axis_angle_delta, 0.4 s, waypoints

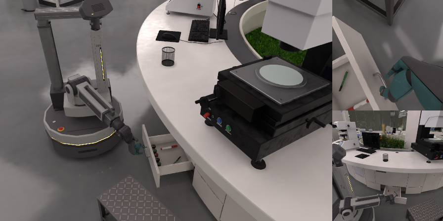R 491 383 203, -24 80 -55, 35 -46 -82, 11, tips 15 26 122, 15 68 123, 6 36 87, -8 31 78, -18 32 70. Camera 1891 138 1632, -77 22 -60, 25 97 4

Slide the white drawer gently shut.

position: -1.9 -0.8 -2.8; rotation: 0.14 0.47 -0.87 20.0; gripper: 1.1; thumb: 0.0 0.0 0.0; index: 0.0 0.0 0.0; middle: 0.0 0.0 0.1; ring: 0.0 0.0 0.0; little: 0.0 0.1 0.0
